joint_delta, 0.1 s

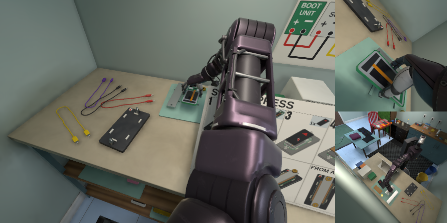R joints -38 119 -41 64 42 50 64, 359 -608 915, 4 -8 -100, 95 31 1, 67, tips 12 1 105, 20 81 106, 5 80 105, -8 35 47, -18 35 43. Torso joints 637. Base. Head -53 44. Camera 100 -68 1364, 43 -57 -70, -80 -60 0

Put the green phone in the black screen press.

R518518496542507473493485t500517500i499493501m501491500r500500500l500500500 B500500500
